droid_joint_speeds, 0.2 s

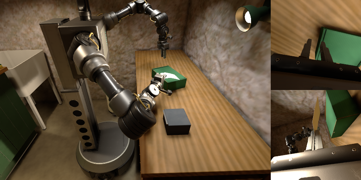R joints 54 52 -101 123 30 -8 -39, 491 -98 157, 58 81 -2, -2 0 -100, 0. L joints 114 26 -125 100 -63 10 -3, 571 243 162, 13 4 -99, 27 -96 0, 26. Torso joints 719. Base. Camera 248 -874 598, 6 82 -56, 100 -9 -2

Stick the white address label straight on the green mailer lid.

[0.14, -0.63, 0.05, -0.36, -0.16, -0.18, 0.16, 1.00, -0.01, 0.00, 0.00, 0.00, 0.00, -0.01, 0.00, 0.76, 0.003, 0.000, 0.000, 0.00]
